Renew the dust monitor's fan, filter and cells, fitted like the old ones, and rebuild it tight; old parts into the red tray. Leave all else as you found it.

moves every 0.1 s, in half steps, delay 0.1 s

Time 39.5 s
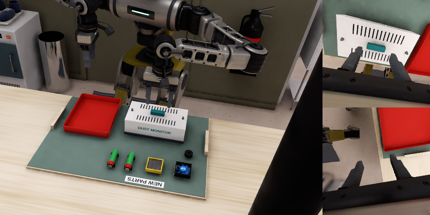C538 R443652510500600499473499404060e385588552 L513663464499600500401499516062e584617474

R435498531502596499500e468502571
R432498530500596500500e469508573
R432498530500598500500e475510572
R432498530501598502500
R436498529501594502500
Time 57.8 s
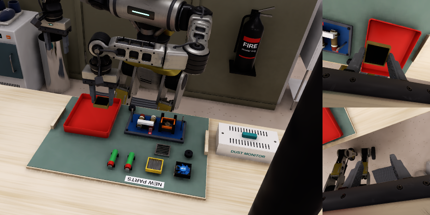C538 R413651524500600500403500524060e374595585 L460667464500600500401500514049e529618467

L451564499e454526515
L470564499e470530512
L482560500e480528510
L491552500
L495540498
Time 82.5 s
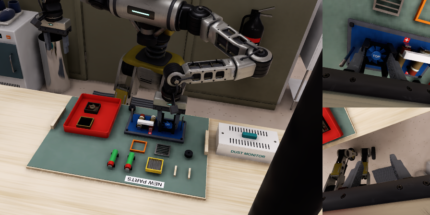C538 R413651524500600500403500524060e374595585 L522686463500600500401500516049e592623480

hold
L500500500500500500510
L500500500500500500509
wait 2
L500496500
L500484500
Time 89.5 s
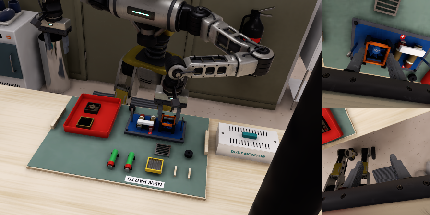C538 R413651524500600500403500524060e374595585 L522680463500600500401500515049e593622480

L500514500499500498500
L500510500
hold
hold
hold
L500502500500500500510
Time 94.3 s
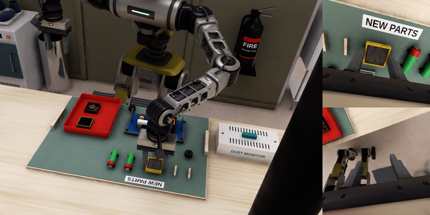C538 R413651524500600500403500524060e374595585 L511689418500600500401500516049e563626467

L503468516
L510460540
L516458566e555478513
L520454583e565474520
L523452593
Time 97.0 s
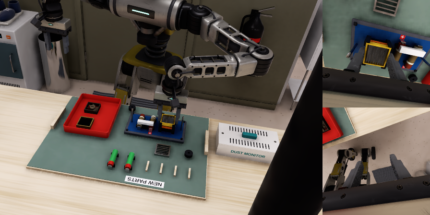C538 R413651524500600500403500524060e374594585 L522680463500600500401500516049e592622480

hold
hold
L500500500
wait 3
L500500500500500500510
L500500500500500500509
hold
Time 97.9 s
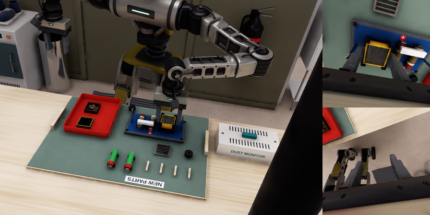C538 R413651524500600500403500524060e374594585 L522680463500600500401500516058e592622480

hold
L500494500
L500482500
L500464500
L500442500
L499434498
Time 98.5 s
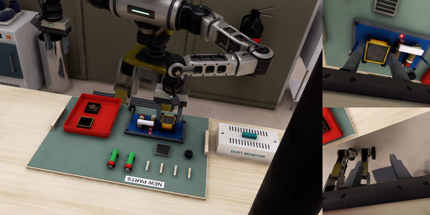C538 R413651524500600500403500524060e374594585 L522675463500600500401500516058e592620480

L498446492
L497470479
L493500463
L492524446
L490542429
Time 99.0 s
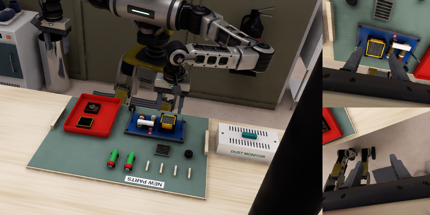C538 R413651524500600500403500524060e374594585 L521666457500600500401500516058e589619478

L488550424
L489548427498498501500
L492542442e473510486
L495534462e482504491
L497522479
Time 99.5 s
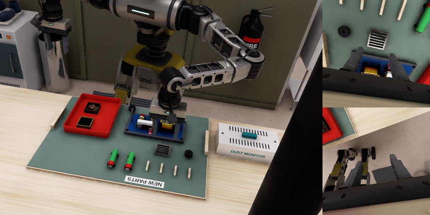C538 R413651524500600500403500524060e374594585 L519679439500600501401500515058e581622473

L498510492
hold
hold
hold
hold
L501516502
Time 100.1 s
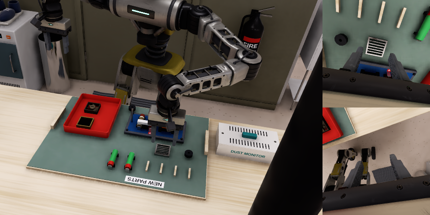C538 R413651524500600500403500524060e374594585 L518681437500600500401500515058e581623473

L501530502
L500536500
L500536500
L500530500
L500520500
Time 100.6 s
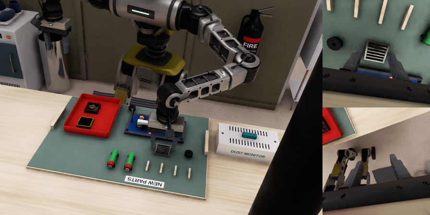C538 R413651524500600500403500524060e374594585 L518689437500600500401500515058e580626473

hold
hold
L500500500500500500488
hold
hold
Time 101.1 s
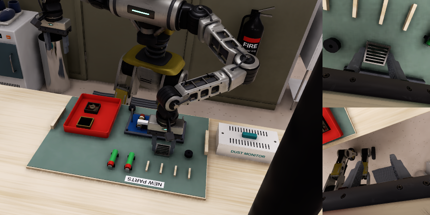C538 R413651524500600500403500524060e374594585 L518691437500600500401500515049e580627473

hold
L500496500500500500496
L500482500
L502464504
L503442516
L505426533
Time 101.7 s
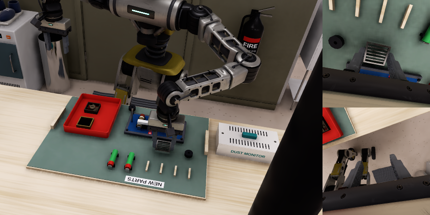C538 R413651524500600500403500524060e374594585 L519683439500600500401500515049e582624474

L507426556
L511434574
L512450581e534476519
L512466576
L508488558
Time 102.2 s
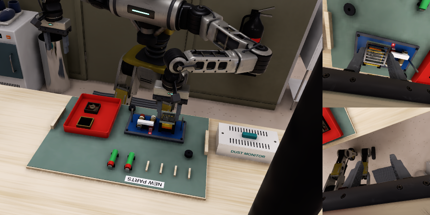C538 R413651524500600500403500524060e374594585 L522667458500600499401500515049e591618479

L506506539
L502520519
L501528506
L500520500
hold
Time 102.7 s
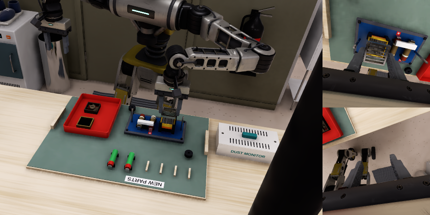C538 R413651524500600500403500524060e374594585 L522671463500600500401500515049e592619480

hold
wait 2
L499512503
L499522503
L499524503
L500522500
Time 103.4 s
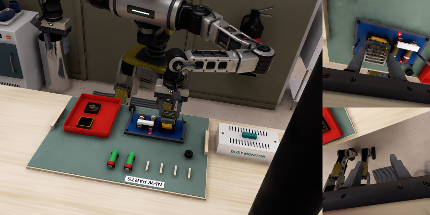C538 R413651524500600500403500524060e374594585 L522674463500600500401500515049e593621480

L500518500
L500512500
hold
L500502500
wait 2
R513504489504510500460 L500502500500500500510
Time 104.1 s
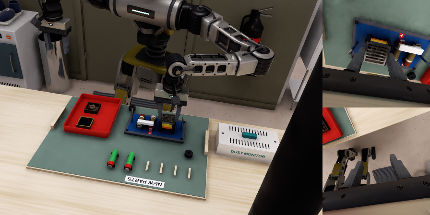C538 R413651524500600500403500524060e374594585 L522677463500600500401500515049e593621480

R529510477510524497460 L500500500500500500509
R546514462516538492460 L500484500
R562518448522550490478 L500464500
R575522439523560484500e534480395 L499446498
R581524434522566481500 L495438498
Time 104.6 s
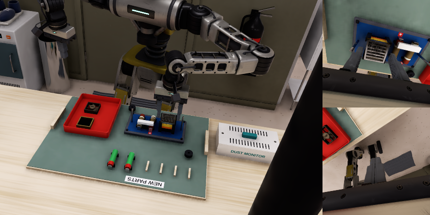C538 R425655514508599513416500555000e380588562 L522672464500600500401500515058e592619480

R584524431521568479500 L479452497
R585524428517568476500 L460476495502502499508
R586524425513568472500e524524444 L438496490e442496463
R585522423509568469500e520526455 L423508488500500500500e430498461
R584522422507570468500e516530464 L431520491
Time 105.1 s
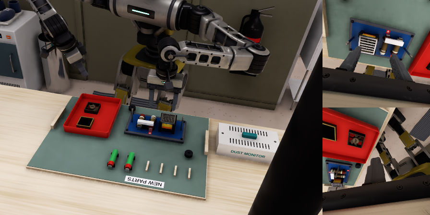C538 R449661494541590515467500594000e388593543 L511664462500600501401500516066e580617472

R583520420503568470500 L451528495
R583522418500564471500 L476534496
R581526419493560472500 L493532499
R577534425491550478500 L500518500
R575542435494536483500e549516450
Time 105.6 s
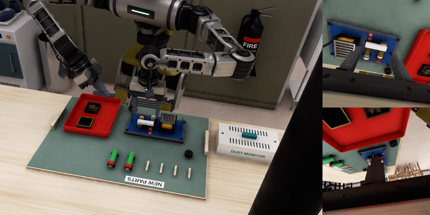C538 R472668472563575483526500597000e395602532 L502672461500600500401500515066e574621470

R567546446496522491500e555518449
R557546457496512495500
R542536471
R525524483
R512510492
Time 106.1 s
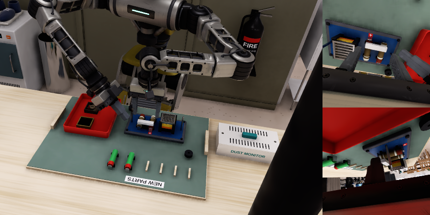C538 R487680460565571472540500592000e407608521 L502672461500600500401500515066e574621470

hold
hold
hold
hold
R500514500 L502516499
R499528498 L501532497
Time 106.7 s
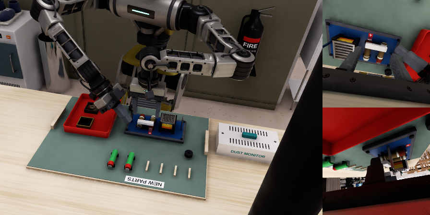C538 R488681460565570472540500592000e408609521 L503673461500600500401500515066e574621470

R500532500 L501538497
R500530500501500502500 L500536500
R500526500 L500528500
R500528500 L500520500
R500530500503500501500 L499512498
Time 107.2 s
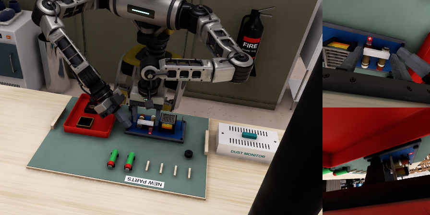C538 R488686460565570471540501592000e408613520 L503682461500600500401500515066e574625470

hold
hold
R496530506504500505500 L499500498500500500479
hold
hold
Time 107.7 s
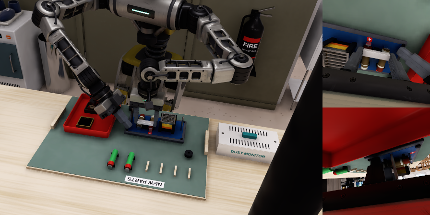C538 R489686459566569470541501591000e408614521 L503682461500600500401500515057e574625470

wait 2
L501492497
L501484497
L501476497
L499480498
L498484496
L499486498
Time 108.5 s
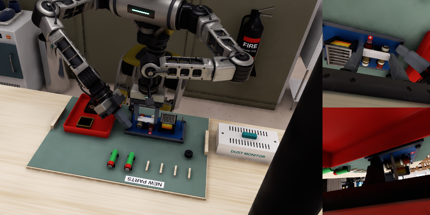C538 R489686459566569470541501591000e408614521 L503677461500600500401500515057e574623470

L499492498
hold
hold
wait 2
L500502496
L499504494
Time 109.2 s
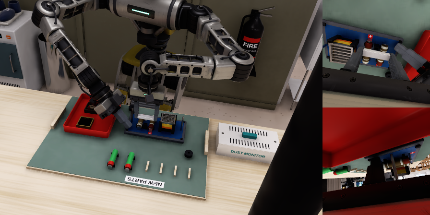C538 R489686459566569470541501591000e408614521 L503676461500600500401500515057e574623470

hold
hold
hold
R496514506 L501486497
R496496506 L501470497
R491470509 L499458498
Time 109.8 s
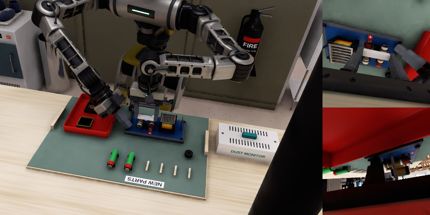C538 R488686460565570471540500591000e408612521 L503674460500600500401500515057e574622470

R480444514 L500456500
R456438528501496502500 L498472492
R438442541502490504500e446454548 L498498481
R427450555504480509500e446464553 L496524469
R425456565505466515500 L494544461
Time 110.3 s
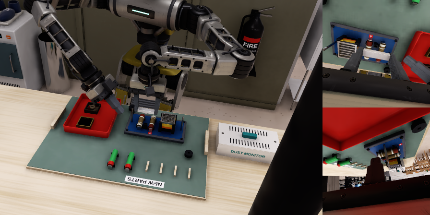C538 R477671467564573475535500594000e396601531 L502668457500600500401500515057e573620469

R422466573505452520500 L494554456e488514497
R418474579503442525540 L494556454e485512496
R417476582500434529540 L495552462498498501500
R417478580500432531540e483470535 L496548473
R414478579495432531532e485464538 L498542483
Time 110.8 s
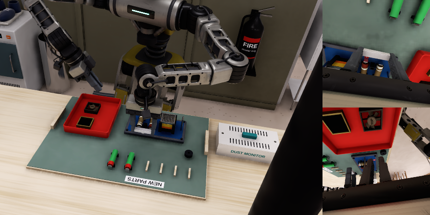C538 R455663488550586507486501599039e388595543 L501682446500600500401500515057e569625469

R414478579490430529500e482466546 L500536491
R413478577487430528500 L498526496
R413478573484430526500 L499518498
R414478570480430523500 L500510500
R416476569476432520500
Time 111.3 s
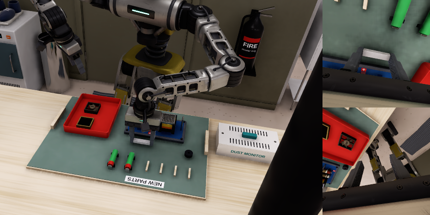C538 R432656509517597516428501570059e380589561 L500690444500600500401500515057e568627469

R423478562477438518500e469512602
R434482552480446514500e476518598
R452488539486460509500
R469492524491474504500
R485496510496486502500
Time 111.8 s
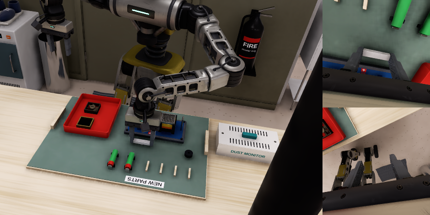C538 R414651524500600501404500528059e374594584 L500690444500600499401500515057e568627469

hold
R500500500
R502500499500500500500
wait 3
L500500500
hold
hold
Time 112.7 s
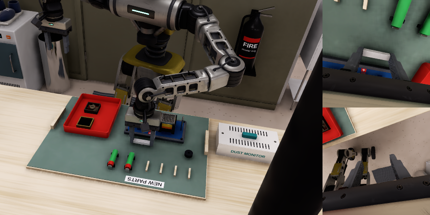C538 R413651524500600500403500524059e374595585 L500690444500600500401500515057e568627469

hold
L500500500500500500510
L500500500500500500509
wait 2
L500496500
L500484500
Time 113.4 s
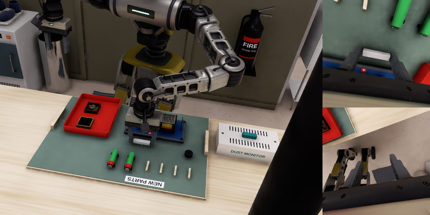C538 R413651524500600500403500524059e374595585 L500689444500600500401500515066e568627469

L501466502
L503446505
L506436517
L514440538
L522452556502500499460
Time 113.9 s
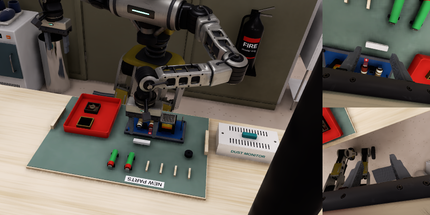C538 R413651524500600500403500524059e374595585 L501677447500600499401500515066e571622469

L528468567
L526482567
L520500555e530496512
L514516538e520498508
L507524519
